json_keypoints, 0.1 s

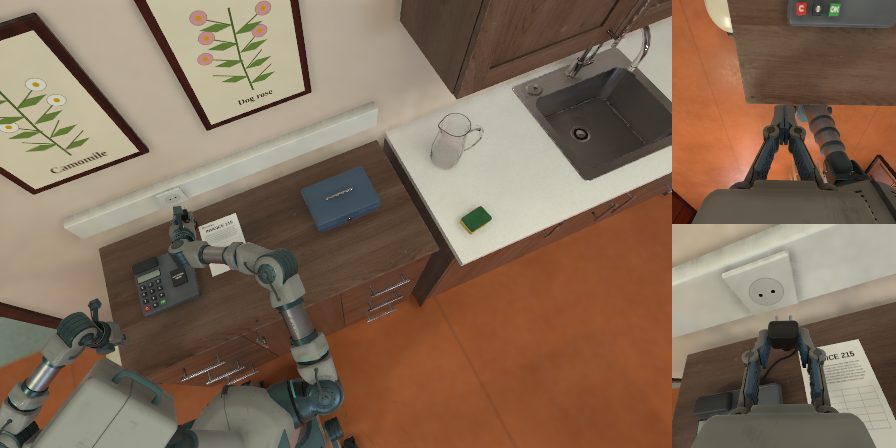R 724 11 160, 85 1 -53, -12 -97 -21, 35. L 389 263 180, 0 0 -100, -1 -100 0, 0. Base. Camera -13 -302 1373, 38 -11 -92, -38 -92 -5
{"right": {"points": [621.9, 9.9, 223.6, 726.9, 37.7, 165.7, 720.5, -15.7, 154.5]}, "left": {"points": [388.6, 263.1, 299.9, 388.8, 252.9, 180.0, 389.0, 272.9, 179.9]}, "base": [0.0, 0.0, 0.000]}

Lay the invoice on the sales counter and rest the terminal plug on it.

{"right": {"points": [615.7, 3.5, 217.2, 717.5, 13.6, 153.7, 713.4, -4.9, 147.3]}, "left": {"points": [389.0, 263.2, 299.7, 389.2, 253.1, 179.7, 389.4, 273.1, 179.7]}, "base": [-0.1, -0.3, 0.000]}
